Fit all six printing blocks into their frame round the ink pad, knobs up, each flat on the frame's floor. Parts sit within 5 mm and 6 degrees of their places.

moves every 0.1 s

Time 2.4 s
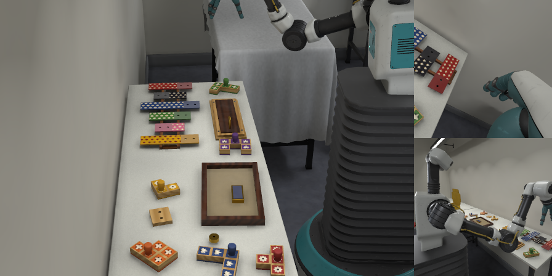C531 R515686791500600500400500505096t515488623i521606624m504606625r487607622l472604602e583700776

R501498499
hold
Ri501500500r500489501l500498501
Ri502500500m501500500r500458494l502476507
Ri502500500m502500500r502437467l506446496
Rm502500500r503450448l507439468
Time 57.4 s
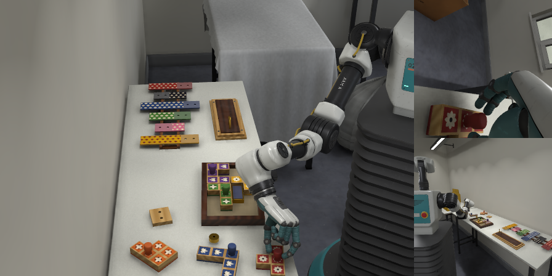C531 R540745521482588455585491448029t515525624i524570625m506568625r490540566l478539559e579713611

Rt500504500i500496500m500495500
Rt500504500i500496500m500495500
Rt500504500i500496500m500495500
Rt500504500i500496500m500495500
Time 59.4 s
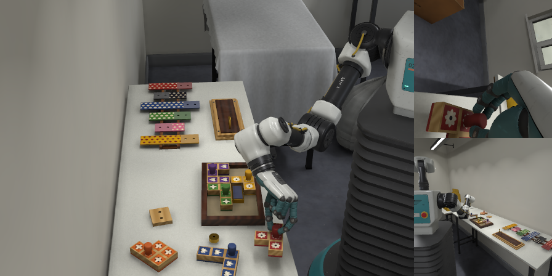C531 R538729528482588455585492449014t515532624i524561625m506562625r490541557l478541552e575713614

R490487546500498500500t500514496m499492497r500501499l500501499
R489495550
R489497551500498499500r499501499
R489498550500497499500
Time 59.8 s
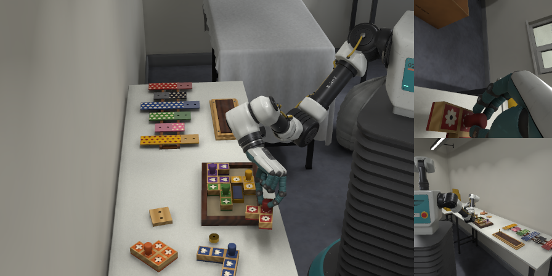C531 R534725549483587455586492451014t515532624i524561625m506562625r490542556l478542551e566719633

R489498550
R489498547500498500500
R490498546
R492498538
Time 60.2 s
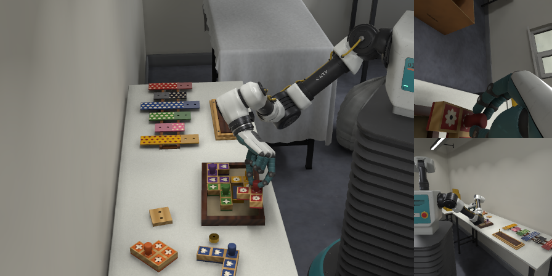C531 R529725569484587454588492453014t515532624i524561625m506562625r489542556l478542551e556717658

R494498529501499499500
R497498517
R499498507500499500500
Rt499513496i499495499r500501500
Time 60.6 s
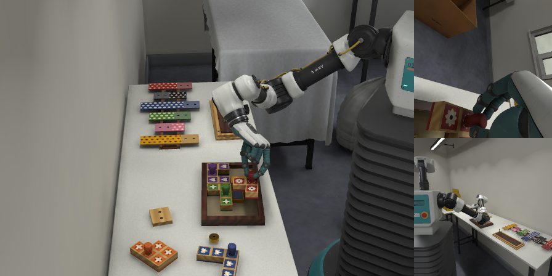C531 R527725578485588454588491454014t515532624i524561625m506562625r489542556l478542551e552712670

hold
hold
R501500501502497501500
R501505501503494503500
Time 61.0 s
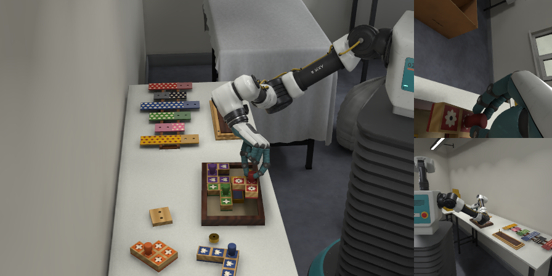C531 R527725578485588455589492456014t515532624i523561625m505562625r490543556l478542551e552712669

R502515500502494503500
R502523501502496502500
R502522501
R501516501500499500500
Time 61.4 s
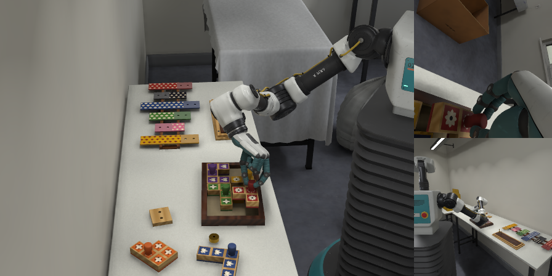C531 R527733578486589456592496461014t515532624i523561625m505562625r490543556l478542551e555716666

R501508501
hold
hold
hold
hold
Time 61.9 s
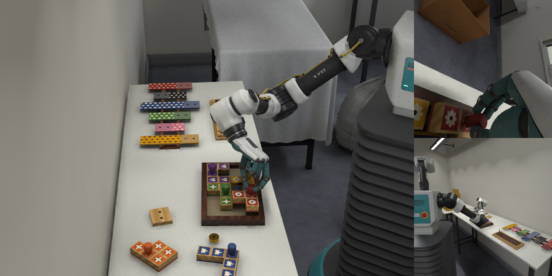C531 R527737578486589456592495462014t515532624i523561625m505562625r490543556l478542551e556717666

R501497500500501500500
R502497500501501499500
R502498500501501498500
R501499499
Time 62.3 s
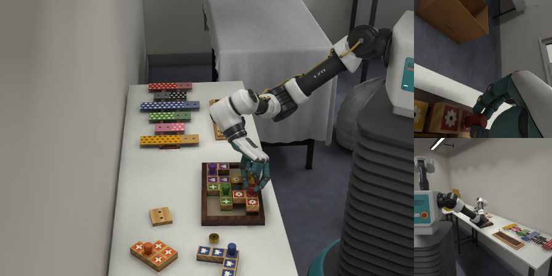C531 R527737578487589457592494461014t515532624i523561625m505562625r490543556l478542551e556717665

R501501500t498513495i500496498m500491496
R502503501
R502504501
R501504500
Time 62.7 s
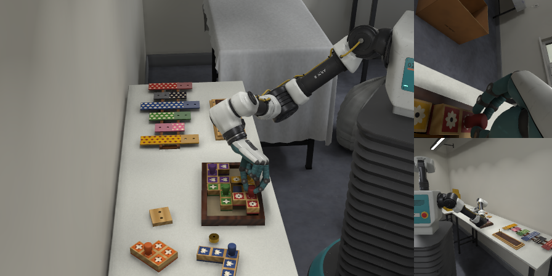C531 R528738578488589457592494461014t514532624i524560624m506562625r490543556l478542551e556717665

R501504500
R502504500
R502503501
R501503501
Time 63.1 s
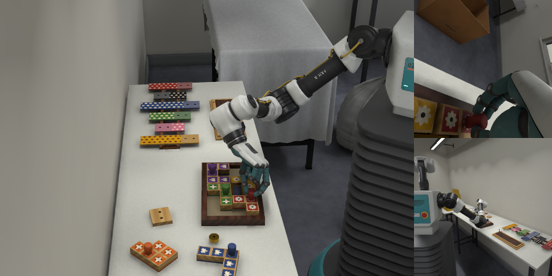C531 R528741578488589457592494461014t514532624i524560624m506562625r490543556l478542551e557718665

R501503500t500514496i499497500
R502503500
hold
R501499501
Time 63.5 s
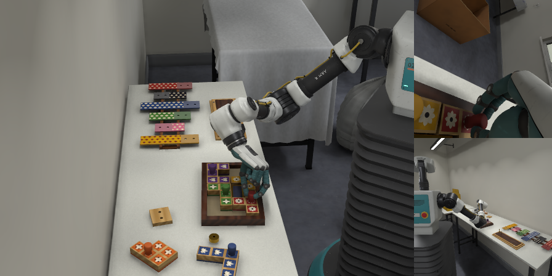C531 R528743578488589457592494461014t514532624i524560625m506562625r490543556l478542551e558719665

hold
hold
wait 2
R501499500
hold
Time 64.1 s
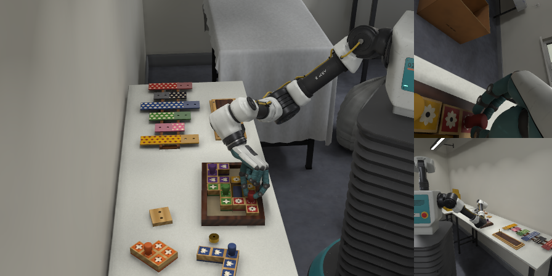C531 R528743578488589457592494461014t514532624i524560625m506562625r490543556l478542551e558719665

hold
Rt501510497i500498499m500494497
Rt500503499i500499500m500498499
Rt500499500i500501500m500501500
R502499500t500497500i500504500m500503500
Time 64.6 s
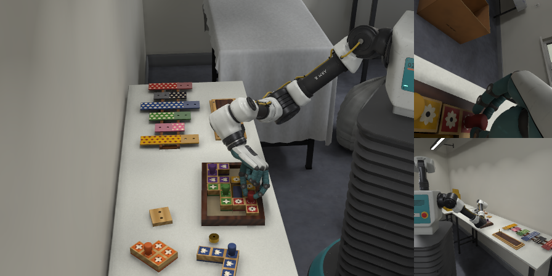C531 R527743578488589457592494461017t514530624i524561625m506563625r490543556l478542551e558719665

Rt500495500i500507500m500505500
Rt501490500i500511500m500510500r500500503l500500503
Ri500508500m500508500r500498506l501498505
Rt501495500m501504500r500499504l501497506
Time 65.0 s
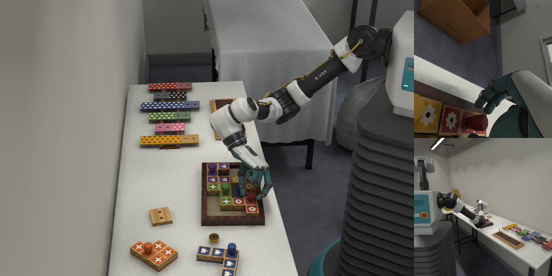C531 R528743578488589457592494461036t515521624i524572625m506572625r490542560l478541555e558719665

Rt500499500r500498505l500499503
Rl500500502
R501496501t500501500r500498503l500500502
R501488501r500500502
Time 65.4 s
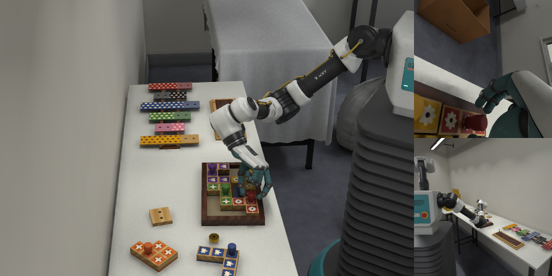C531 R528742578488589457592494461036t515521624i524572625m507572625r490540564l478540558e558719665

R501479502500499500500r500500502
R501472507500497500500
R500471514500494500500l501499501
R499480523500491499500
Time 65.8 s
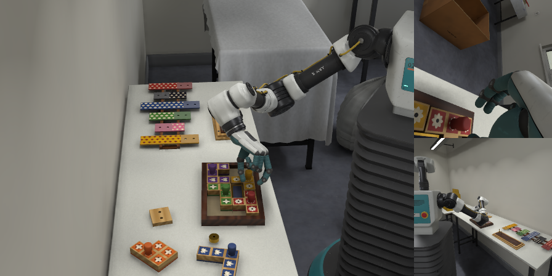C531 R528733581489589457593494465036t515521624i524572625m507572625r490540566l478539559e554714668

R499491526499490499500
R500497522499491499500
R500498515500494499500
R501499507500497500500
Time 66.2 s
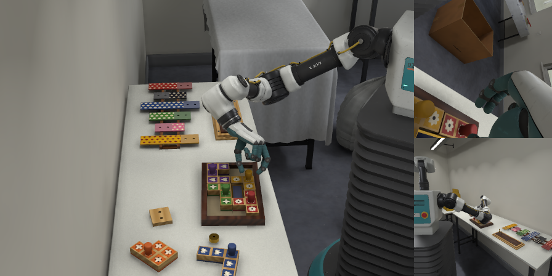C531 R527731591496589455597492477036t515521624i524572625m507572625r490540566l479539560e550707676

R501499502500499500500
hold
hold
hold
B505499503
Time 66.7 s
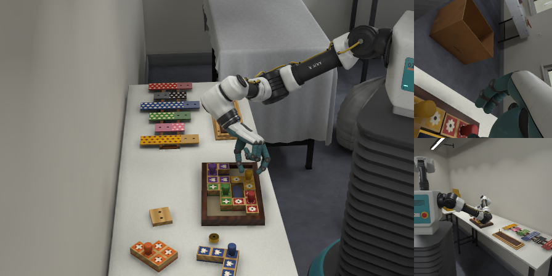C531 R527731591497589455597492478036t515521624i524572625m507572625r490540566l479539560e550707676

B514497509
B523494514
B531492519
B538492523
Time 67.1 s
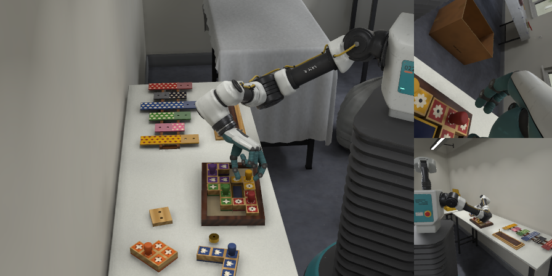C531 R523731580498589454598492482036t515521624i524572625m507572625r490540566l479539560e542707665

B542491525
B545490527
B544490527
B543490527
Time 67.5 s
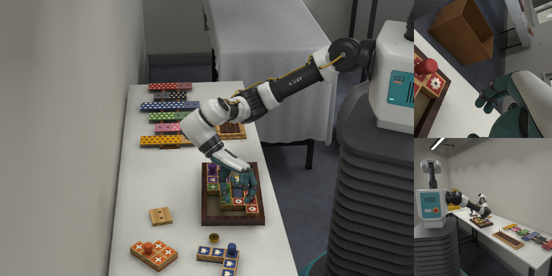C531 R515731553502589455599492490036t515521624i524572625m507572625r490540566l479539560e528707641

B539491524
B535492521
B527494517
B519496512
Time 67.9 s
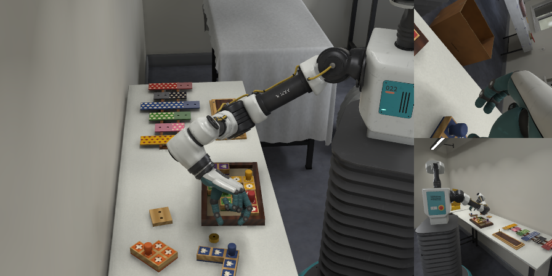C531 R510731532505589455600492496036t515521624i524572625m507572625r490540566l479539560e517707621

B510498506
hold
hold
hold
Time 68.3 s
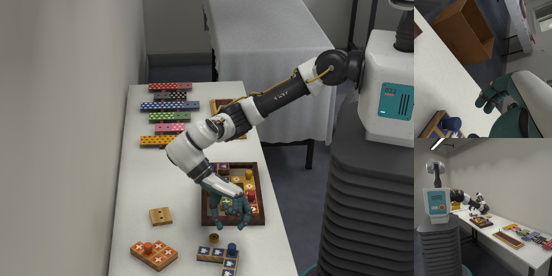C531 R510731530506589455600492497036t515521624i524572625m507572625r490540566l479539560e516707618

hold
hold
hold
hold
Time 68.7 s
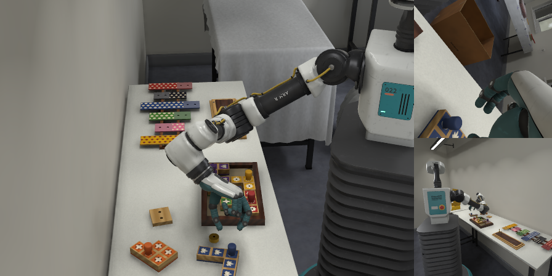C531 R510731529506589455600492497036t515521624i524572625m507572625r490540566l479539560e516707617

hold
hold
hold
R503509495
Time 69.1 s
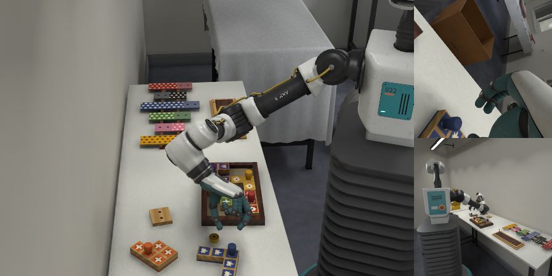C531 R510731529506589455600492497036t515521624i524572625m507572625r490540566l479539560e516707617

R505519490
R505523491500499500500
R503523496
R501520500
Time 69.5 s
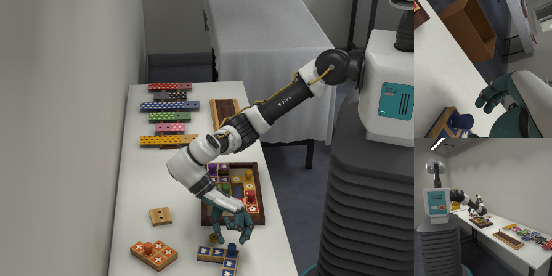C531 R511740526506589455600492498036t515521624i524572625m507572625r490540566l479539560e521714612

R501515501
R501508501
hold
hold
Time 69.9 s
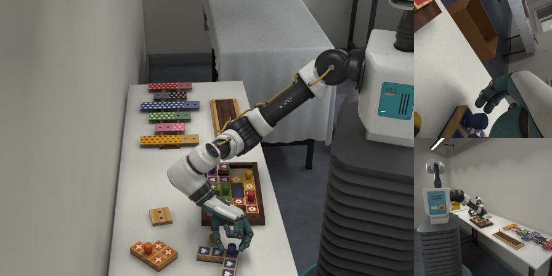C531 R511746526506589455600492498036t515521624i524572625m507572625r490540566l479539560e522716612

hold
hold
hold
R501497500
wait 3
Rt500505500i500496500m500495500
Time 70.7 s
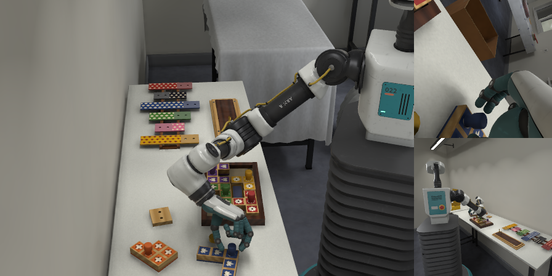C531 R511746526506589455600492498036t515521624i524572625m507572625r490540566l479539560e522716612

hold
Ri500496500m500495500
Rt500504500i500496500m500495500
Rt500504500i500496500m500495500
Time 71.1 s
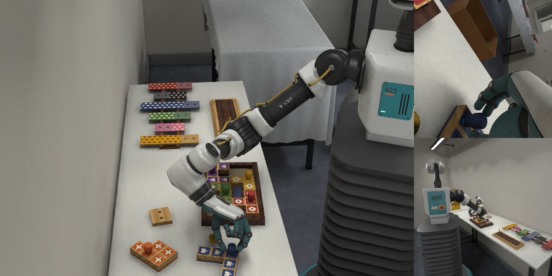C531 R511746526506589455600492498025t515527624i524567625m507566625r490540566l479539560e522716612

Rt500504500i500496500m500495500
Rt500504500i500496500m500495500
Rt500504500i500496500m499500500
Rt500499500i500496500m500501500
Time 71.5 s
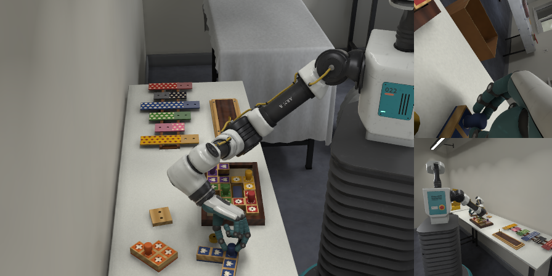C531 R511746526506589455600492498017t515530625i524563625m507562626r490540566l479539560e522716612

Rt500501500i500499500m500499500
Rt501506498i499498499m500495498r500500499l500500499
Rt501512497i499497499m500493498r500500497l501500497
Rt501510497m500495498
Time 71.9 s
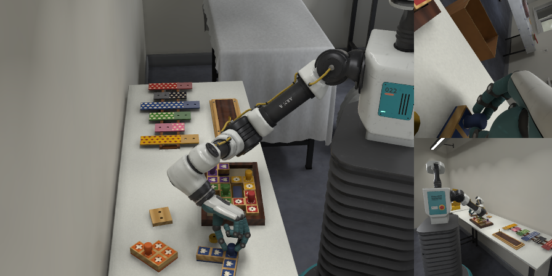C531 R511746526506589455600492498016t515531624i524562625m506561625r490540565l479539558e522716612

Rt501510497i499496499r500500497l501501497
R501493501m499495498r500500497l501500497
R501484501l500500498
R501472499500501500500t500510497i499495498r500500497l500500498
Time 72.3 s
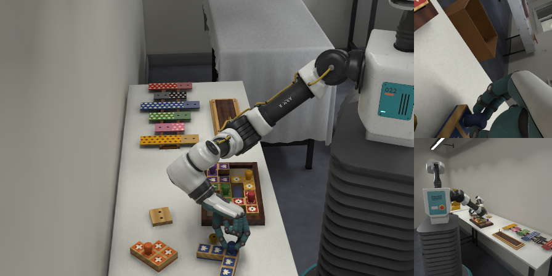C531 R511744526506589455600492498015t515531624i523562625m506561625r490540562l479539555e521715612

R501461497500503500500r500501497l500500498
R500459491500507500500t500512497i499494498m500494497l500501498
R499467482499513500500t500513496m500493497r500501498l500501498
R497479476499517500500t500514496i499493498r500501498
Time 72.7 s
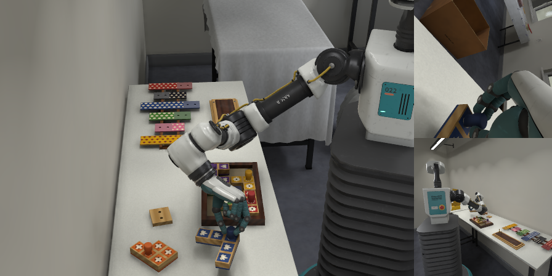C531 R510729523503589455599492490015t515531624i523562625m506561625r490540558l479540553e518710610

R497490475500519500500l500501499
R497496475500519500500r500501499l500501499
R497497476500519501500
R497497478500519501500
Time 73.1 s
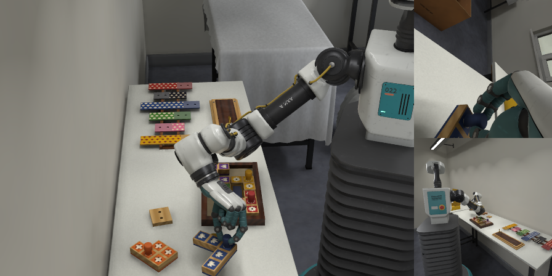C531 R507726510489589457591492460014t515532624i523561625m506561625r490542557l478541551e522714603

R498498479499518501500r499501499
R498498480499518501500
R498497481499519500500
R497497483500519500500
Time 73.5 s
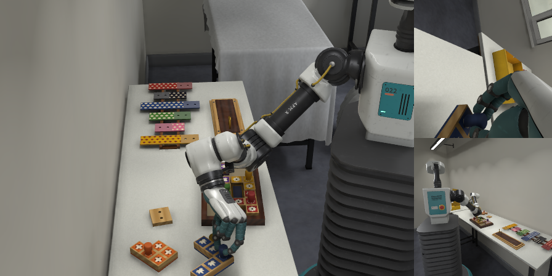C531 R505726502477589461576492436014t515532624i523561625m506561625r490542556l478541551e529719596

R497498485500519501500
R498498486500518501500
R498497488500518501500
R497497489500519501500
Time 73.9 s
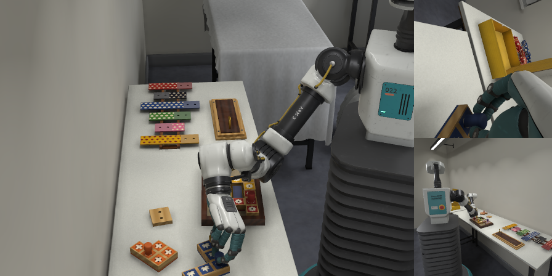C531 R503726496468589468559492419014t515532624i523561625m506561625r490542556l478541551e537723588

R497497491500519500500
R497498493500519500500
R497498495500518501500
R497497497500518501500
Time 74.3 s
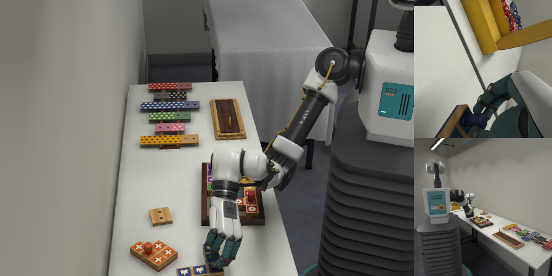C531 R501725492460589480530492405014t515532624i523561625m506561625r490542556l478541551e545725581

R497497498500519501500
R497498499500519501500
R498498500500518501500t499513496r500501500
R497497502500518501500
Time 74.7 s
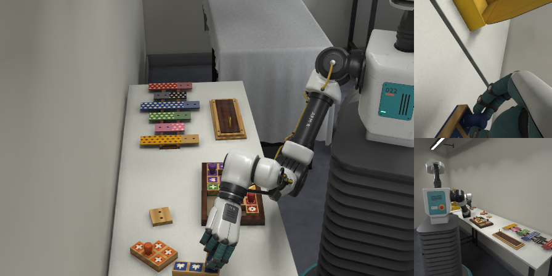C531 R499725492456589492502492400014t515532624i523561625m506561625r490542556l478541551e553726575

R497497503500519500500
R497497503500518500500
R497498503500517501500
R497497503500515501500
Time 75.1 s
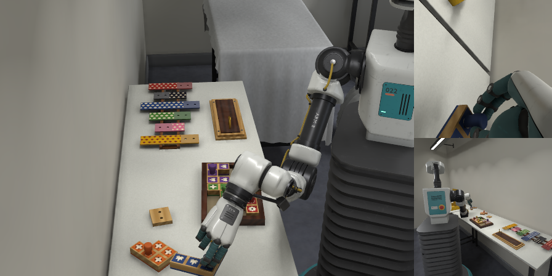C531 R497725493455589502479492403014t514532624i523561625m506561625r490543556l478541551e558726571

R499498503500511501500
R500498502500507500500
R501498501
R501497501
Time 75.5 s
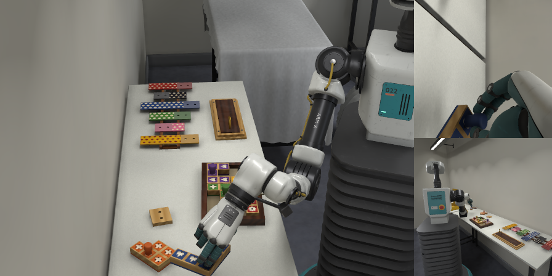C531 R496725494456589509464492407014t514532624i523561625m506561625r490543556l478541551e560725569

R501498501501500501500
hold
hold
B501501498
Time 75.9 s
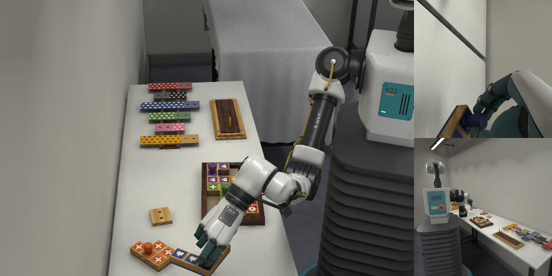C531 R496725495455589510464492407014t514532624i523561625m506561625r490543556l478541551e560725569

B502506492
B504512483
B507519473
B510525464
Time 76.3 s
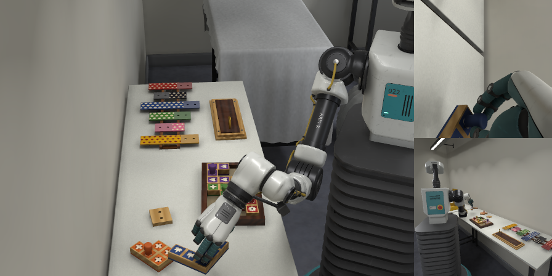C531 R494725498456589512460492409014t514532624i523561625m506561625r490543556l478541551e563725569

R502498499500500500500 B513531456
R501498500 B515536449
B517540442
B519544436
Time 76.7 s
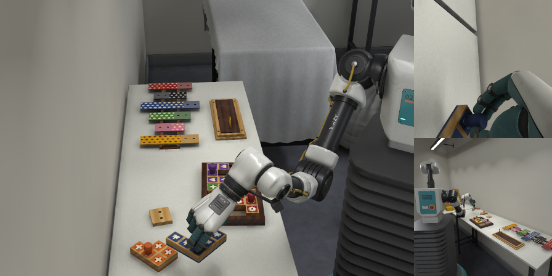C531 R490725508458589518446492416014t514532624i523561625m506561625r490543556l478541551e569725568

B521548430
B522550426
B523552423
B524554420
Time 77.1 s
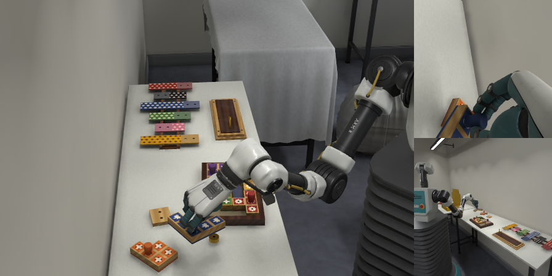C531 R488725526464589527429492430014t514532624i523561625m506561625r490543556l478541551e577725566

B524554420
B524555420
B524555421
B523553423
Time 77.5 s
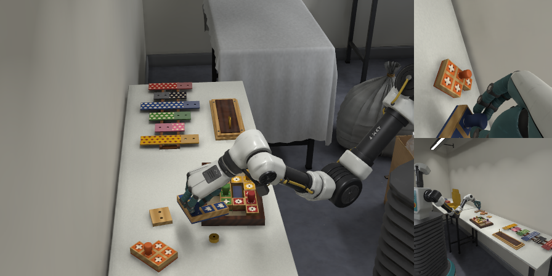C531 R489725542470589534416492447014t514532624i523561625m506561625r490543556l478541551e586725561

B522549427
B521547431
B519543437
B517540441
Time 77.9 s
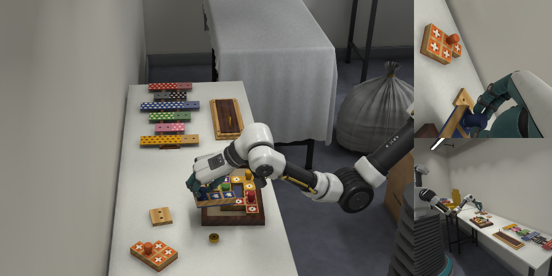C531 R494725560480589540405492469014t514532624i523561625m506561625r490543556l478541551e592725556

B514535449
B512530457
B510524465
B507518474
